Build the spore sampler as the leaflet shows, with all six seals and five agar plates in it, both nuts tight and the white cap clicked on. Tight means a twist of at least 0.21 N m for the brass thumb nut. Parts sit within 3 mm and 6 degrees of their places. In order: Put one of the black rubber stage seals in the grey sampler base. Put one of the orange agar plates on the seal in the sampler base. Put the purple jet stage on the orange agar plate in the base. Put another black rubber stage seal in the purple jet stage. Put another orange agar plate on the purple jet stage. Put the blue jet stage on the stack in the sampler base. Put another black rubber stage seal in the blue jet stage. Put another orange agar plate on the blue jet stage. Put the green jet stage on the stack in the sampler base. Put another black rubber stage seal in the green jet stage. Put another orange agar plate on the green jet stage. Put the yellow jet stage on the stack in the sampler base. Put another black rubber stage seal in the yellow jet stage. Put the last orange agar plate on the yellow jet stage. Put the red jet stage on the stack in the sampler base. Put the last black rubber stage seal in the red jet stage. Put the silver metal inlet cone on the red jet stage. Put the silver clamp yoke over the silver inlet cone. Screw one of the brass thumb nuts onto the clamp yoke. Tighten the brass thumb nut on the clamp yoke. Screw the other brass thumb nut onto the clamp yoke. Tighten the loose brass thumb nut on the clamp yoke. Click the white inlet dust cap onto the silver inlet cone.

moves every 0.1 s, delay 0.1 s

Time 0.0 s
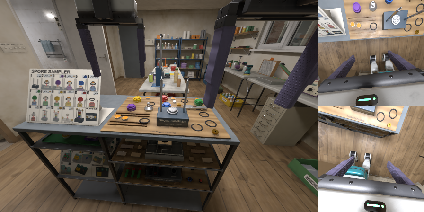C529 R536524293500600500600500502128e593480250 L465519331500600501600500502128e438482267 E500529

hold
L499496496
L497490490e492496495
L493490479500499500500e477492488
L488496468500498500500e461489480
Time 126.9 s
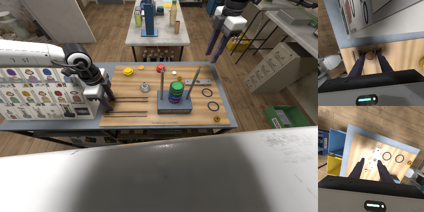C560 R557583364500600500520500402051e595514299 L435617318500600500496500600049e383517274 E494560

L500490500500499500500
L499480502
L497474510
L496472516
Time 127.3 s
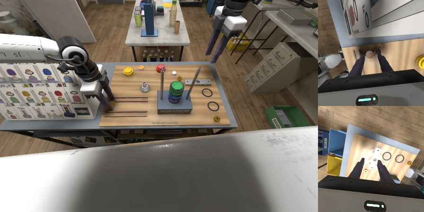C560 R557583364500600500520500402051e595514299 L435611319500600500495500600049e383515273 E494560

L498475509499500500500
L501481497
L503492489
L504504485
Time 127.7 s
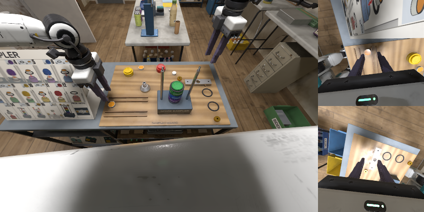C560 R557583364500600500520500402051e595514299 L434601321500600500495500600049e383511272 E494560

L503513489
L501516495e501502502
L500511499e501502502
Le500500500
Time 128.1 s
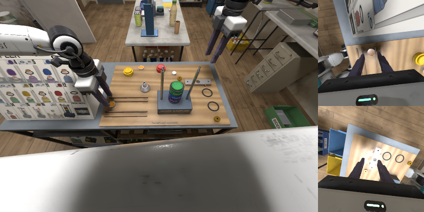C560 R557583364500600500520500402051e595514299 L435606317500600500495500600049e382512272 E494560

hold
hold
hold
L500506500
L499513500
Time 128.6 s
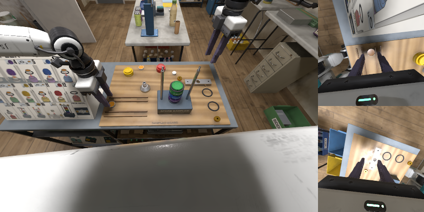C560 R557583364500600500520500402051e595514299 L435606317500600500495500600049e382512272 E494560

L499518500
L499520501
L500516501
L500509501
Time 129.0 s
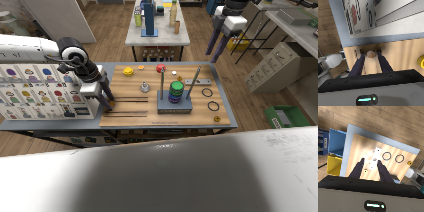C560 R557583364500600500520500402051e595514299 L435614317500600499495501600049e383515273 E494560

L500504500
hold
hold
L500500500500500500481
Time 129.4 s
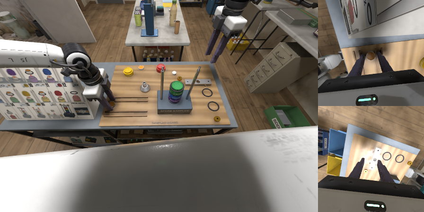C560 R557583364500600500520500402051e595514299 L435616317500600499495501600049e383517274 E494560

hold
hold
hold
hold
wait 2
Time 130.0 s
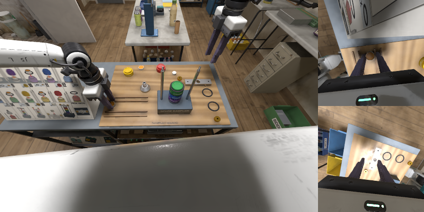C560 R557583364500600500520500402051e595514299 L435616318500600500496500600040e383517274 E494560

hold
hold
hold
hold
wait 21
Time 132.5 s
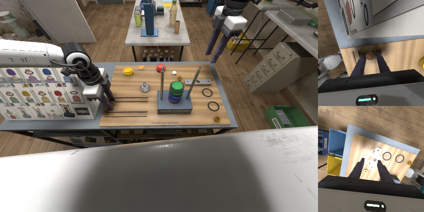C560 R557583364500600500520500402051e595514299 L435616318500600500496500600039e383517274 E494560

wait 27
L500500500500500500500
hold
hold
hold
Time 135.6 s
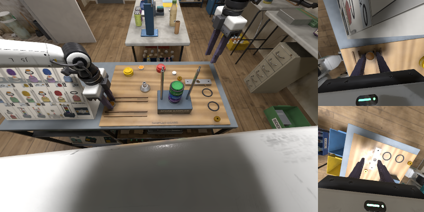C560 R557583364500600500520500402051e595514299 L435616318500600500497500600039e383517274 E494560

L500500500500499500510
hold
hold
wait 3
L500490500500499500500
